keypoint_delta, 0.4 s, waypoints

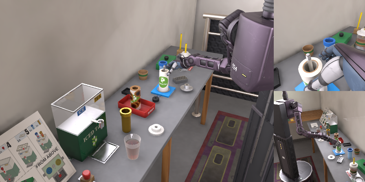R 174 700 1406, -71 71 -1, -2 -1 100, 75, tips 13 -5 105, 17 83 106, 3 83 106, -11 83 102, -23 82 89. Base. Camera 845, -1 51 86, 100 2 0

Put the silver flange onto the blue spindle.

R555496482481498542520499530t500500500i500500500m500501500l500502499 B500500500
